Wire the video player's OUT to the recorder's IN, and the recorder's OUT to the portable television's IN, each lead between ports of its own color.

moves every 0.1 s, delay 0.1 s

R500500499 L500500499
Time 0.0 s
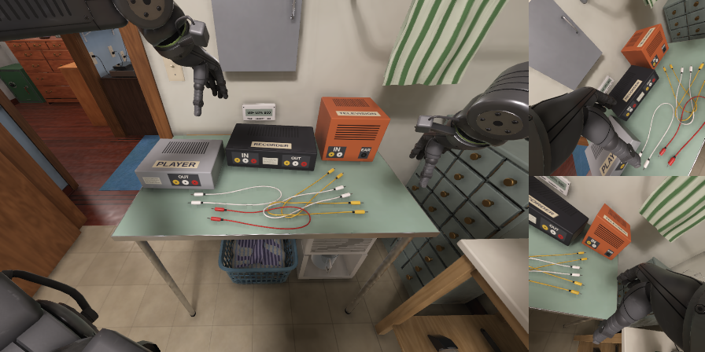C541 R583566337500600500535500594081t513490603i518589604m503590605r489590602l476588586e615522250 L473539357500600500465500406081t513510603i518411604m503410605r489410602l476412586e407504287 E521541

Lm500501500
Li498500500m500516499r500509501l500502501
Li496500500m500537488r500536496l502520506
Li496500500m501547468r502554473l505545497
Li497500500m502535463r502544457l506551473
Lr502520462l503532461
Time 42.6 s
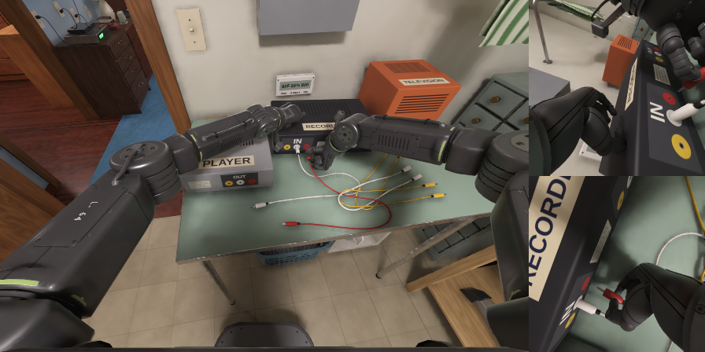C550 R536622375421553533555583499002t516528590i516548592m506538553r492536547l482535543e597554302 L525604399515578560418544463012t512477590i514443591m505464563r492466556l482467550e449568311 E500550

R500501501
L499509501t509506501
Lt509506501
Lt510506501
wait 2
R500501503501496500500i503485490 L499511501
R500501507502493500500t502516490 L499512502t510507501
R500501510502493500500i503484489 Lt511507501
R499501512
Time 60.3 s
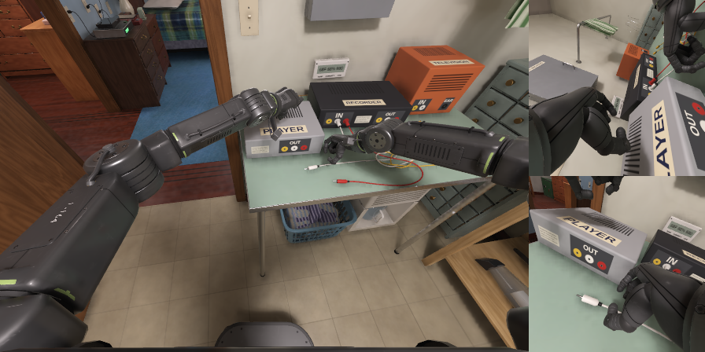C550 R551618372463593494483500599012t514522590i514557591m506536562r492534555l482533550e609552292 L520591395512578562422546458013t514479590i514443591m505464563r492466556l482467550e440568310 E500550

R494504498500498500500
R489508498500496500500e494503506
R482515497500492500500e490507509
R479521496500490500500
R479525496500491500500
R484526496501494500500
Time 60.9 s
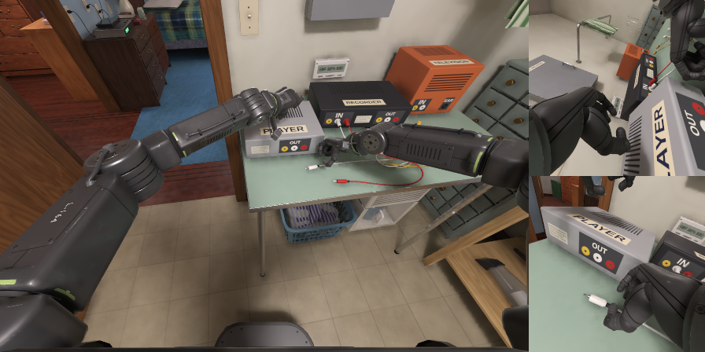C550 R547622371464593491476500597012t514522590i514557591m506536562r492534555l482533550e606554294 L520590395512578562422546458013t514479590i514443591m505464563r492466556l482467550e440568310 E500550

R490522497
R495517498
hold
R498505499500500500500
hold
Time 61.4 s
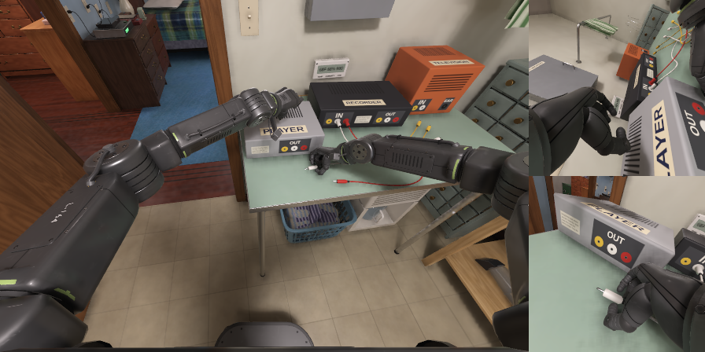C550 R543630370464593489471500596012t514522590i514557591m506536562r492534555l482533550e603559296 L520591395512578562422546458013t514479590i514443591m505464563r492466556l482467550e440568310 E500550

hold
hold
Rt500503500i500498500
Rt501505500i501495500
hold
Ri500495500
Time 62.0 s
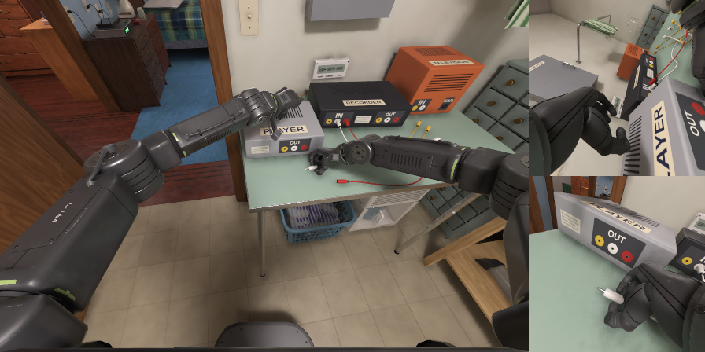C550 R543631370464593489471500596008t514525590i515554591m506536562r492534555l482533550e603560296 L520591395513578562422546458013t514479590i514443591m505464563r492466556l482467550e440568310 E500550

Ri500495500
Rt500501500
Rt500502500i501495500
Rt500501499i501497499
Rt501508496i502492495m500500498r500500498l500500499
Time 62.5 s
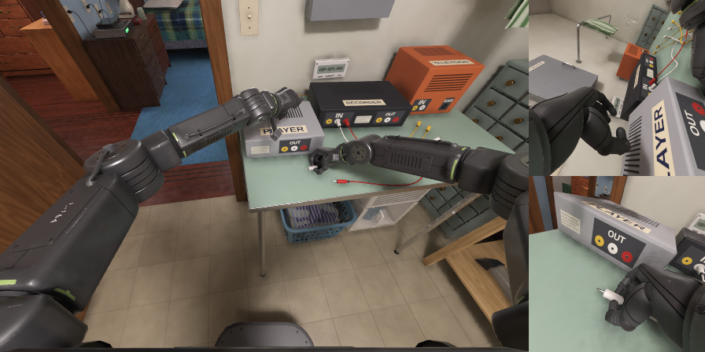C550 R543631370464593489471500596003t515527591i515549592m506536562r492534555l482533550e603559296 L520591395513578562422546458013t514479590i514443591m505464563r492466556l482467550e440568310 E500550

Rt501514492i502487491m500500497l500500498
Rt502515492r500500497
Rt502516491i502485491m500500497l500500498
Rt502516492m500500497r500500498l501500498
Rr500500498
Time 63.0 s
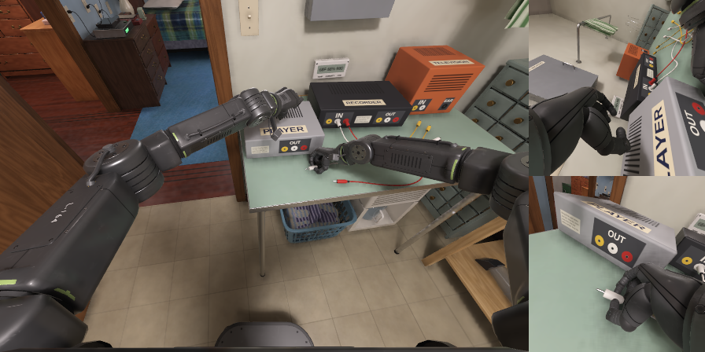C550 R543631370464593489471500596001t514528590i517547591m506536558r492534552l482533547e603560296 L520591395513578562422546458013t514479590i514443591m505464563r492466556l482467550e440568310 E500550

Rm500500497r500500498l500500498
hold
Rt503516491m500500498r499500498l500500498
R499495498
R496486498m500501498r500501498l500501499 L500502499
R494480497499502501500 L500503499
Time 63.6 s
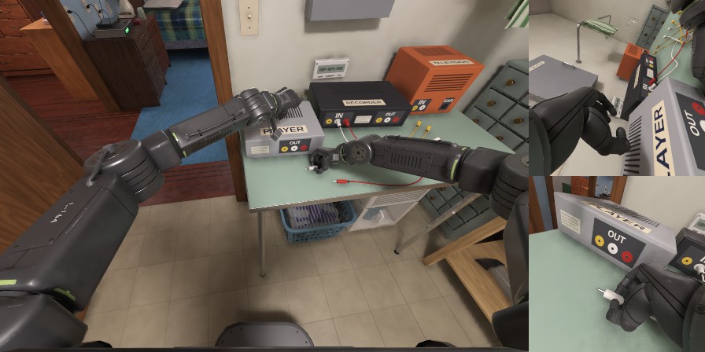C550 R543630370464593489471500596001t515528590i516547591m506536554r491534549l482533544e603559296 L520591395513578562422546458013t514479590i514443591m505464563r492466556l482467550e440568310 E500550

R491480496496507502500 L499505499
R491486496493512504500e498483503 L499506499
R493492497490516506500r499501499l500501499e497485503 L499506499
R495495498489518507500 L500507499500500501500
R497497498489519507500 L500507499
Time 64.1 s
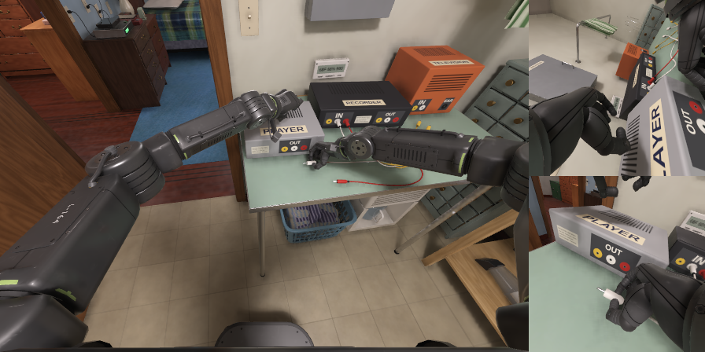C550 R540624369459591488481505598001t515528590i516547591m506537553r492535548l482534543e603554297 L520592395513578562422546458013t514479590i514443591m505464563r492466556l482467550e441569309 E500550

R497499497489519507500 L500507499
R497499497488520507500 L500507499
R496499497488520508500 L500507499
R496499498488520508500 L500507499
R496499497488520508500 L499507499
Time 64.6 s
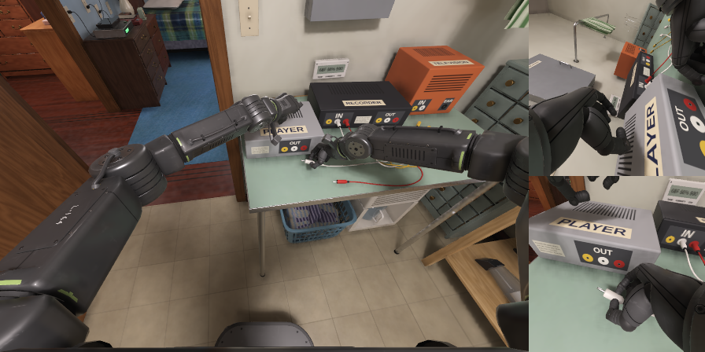C550 R538623368447583486507521597001t515528590i516547591m506537553r491536547l482535543e602552297 L520595395512578562421545458013t514479590i514443591m505464563r492466556l482467550e441570309 E500550

R496499497489520507500e497495503 L499507499
R496499497489520507500e495495503 L499507499
R495499497488520507500e496495503 L500507499500500501500
R494499496488520507500e496496503 L500508499
R494500496488520507500 L500507499
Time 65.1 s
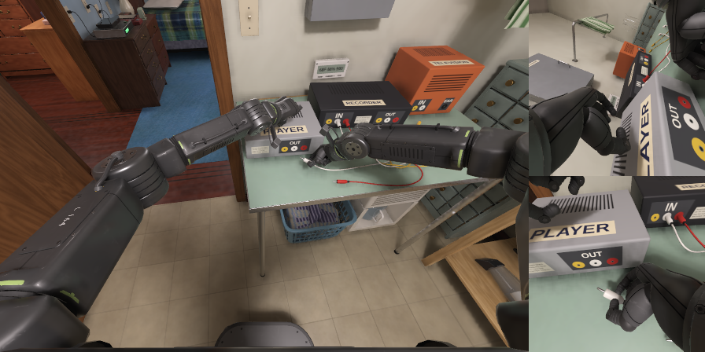C550 R536622368435575490531539587001t515528590i516547591m506537553r491536547l482535543e601550298 L520598396512578562421545458013t514479590i514443591m505464563r492466556l482467550e442571309 E500550

R494500496488520507500 L499507499
R494500496488520508500 L499507499
R495500496488520508500 L499507499
R495500497489520508500 L500507499
R495500497489520507500 L500507500
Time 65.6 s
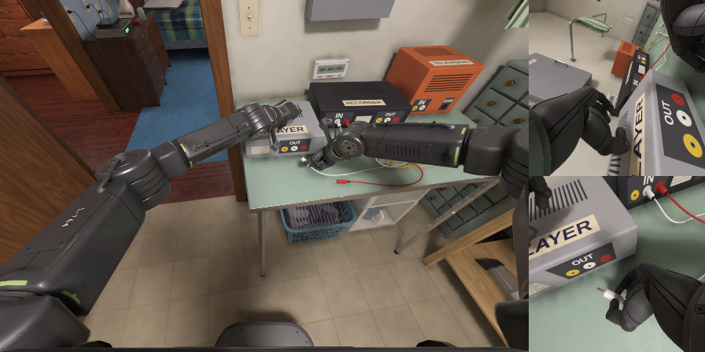C550 R534621367425566498548556567001t515528590i516547591m506537553r491536547l482535543e600550299 L520601396511578561421544458013t514479590i514443591m505464563r492466556l482467550e442573308 E500550

R495501497488520507500 L500507500
R495501497488520507500e495498503 L500507499
R495501498488520507500e494497504 L500507499
R496500498489520507500 L500507499
R496500498488520507500 L500507499
